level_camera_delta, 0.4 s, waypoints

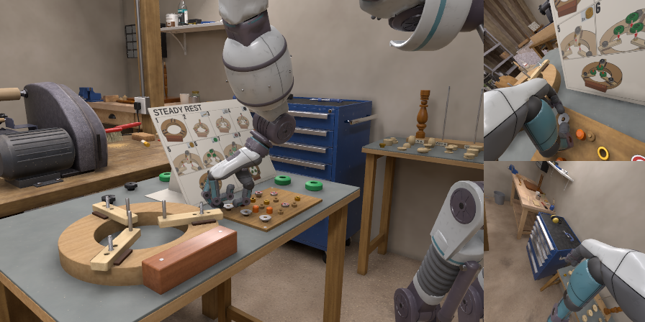R 533 -200 1515, 0 100 0, -5 0 100, 119, tips 21 -14 152, 30 130 154, 6 130 155. L -37 359 929, 0 100 0, 97 0 23, 10, tips 24 -35 133, 27 -78 135, 9 -54 84. Base. Camera 373, 0 24 97, 100 0 0

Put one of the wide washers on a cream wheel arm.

R500500500 L500488500500500500496t500499499i500503499m500500497 B500500500
